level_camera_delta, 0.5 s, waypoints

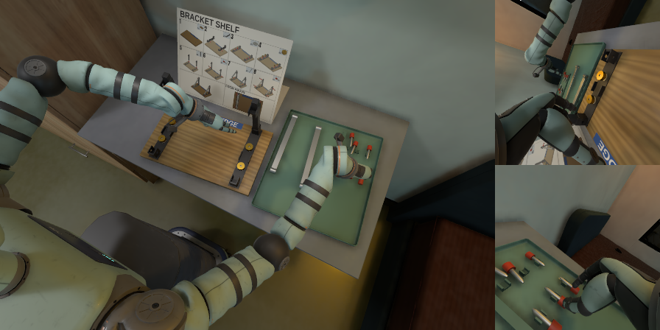R 309 776 284, 10 95 28, 94 0 -35, 11, tips 13 22 105, 13 56 106, 5 37 62. L -126 719 434, 15 92 35, -92 0 40, 60, tips 13 11 103, 13 -88 104, 6 -37 63. Base. Camera 833, -5 92 38, 100 5 0

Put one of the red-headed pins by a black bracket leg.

R499540500493503502501t500499500i500501500m500501500 L500500500500500500501t500500500i500499500m500500500 B500500500
